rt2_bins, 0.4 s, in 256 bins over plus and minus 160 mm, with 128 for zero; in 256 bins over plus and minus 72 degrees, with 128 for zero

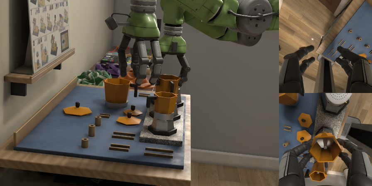R 373 7 986, 0 0 -100, -97 -25 0, 57, tips 19 -37 146, 18 36 146, -18 36 146, -18 -37 146. L 438 401 1085, 0 0 -100, 57 -82 0, 61, tips 18 38 146, 18 -38 147, -18 -38 147, -18 38 147. Base. Camera 343 1446 1329, 8 -96 -26, -99 -10 8

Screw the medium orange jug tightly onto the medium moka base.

0 128 128 128 128 128 41 170 128 128 128 128 128 128 128 128 128 128 128 128 128 128 128 128 128 128 133 128 128 128 128 128 128 128 128 128 128 128 128 128 128 128
